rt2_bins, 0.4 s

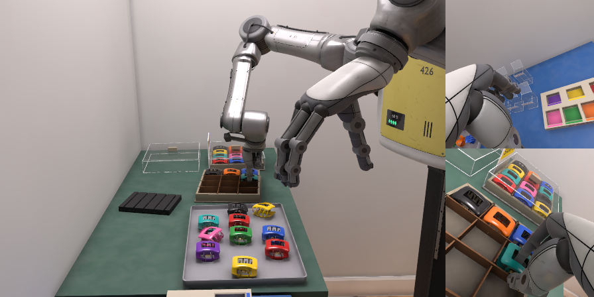R 334 -475 41, 2 2 -100, -39 -92 -2, 6, tips 16 36 134, 17 68 135, 7 48 68, -11 47 60. L 567 318 365, 0 0 -100, -100 0 0, 104, tips 9 10 133, 25 -112 135, 7 -113 135, -11 -113 131. Base. Camera 887 803 566, -32 -90 -29, -94 35 -2

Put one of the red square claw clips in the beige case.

0 128 127 130 128 128 128 232 128 128 128 127 127 128 128 128 132 128 125 134 128 128 128 128 128 128 0 128 128 128 128 128 128 128 128 128 128 128 128 128 128 128
